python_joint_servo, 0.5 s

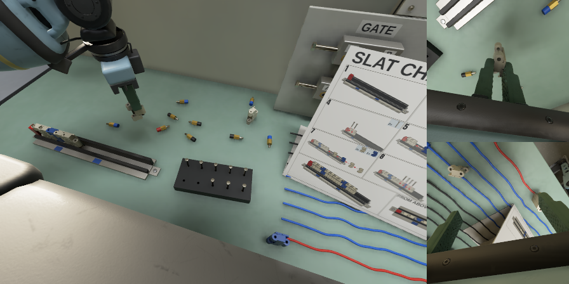R joints -7 79 59 107 88 -115 -51, 337 -574 157, 1 1 -100, -86 51 0, 110. L joints 115 61 -75 116 94 -102 7, 451 299 132, 0 0 -100, 74 67 0, 13. Torso joints 392. Base. Head 17 54. Camera 189 22 435, 56 17 -81, 30 -95 0
right.servo_j([-0.117, 1.375, 1.038, 1.860, 1.539, -2.010, -0.897])
right.gripper.move(0.110)
left.servo_j([2.012, 1.058, -1.300, 2.016, 1.648, -1.784, 0.129])
left.gripper.move(0.013)
torso.move(0.392)
base.move(0.000, 0.000, 0.000)
head.move(0.302, 0.949)

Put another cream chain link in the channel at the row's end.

right.servo_j([-0.118, 1.376, 1.037, 1.859, 1.538, -2.010, -0.897])
left.servo_j([1.935, 1.467, -1.245, 2.242, 1.693, -1.742, -0.294])
left.gripper.move(0.000)
head.move(0.301, 0.947)
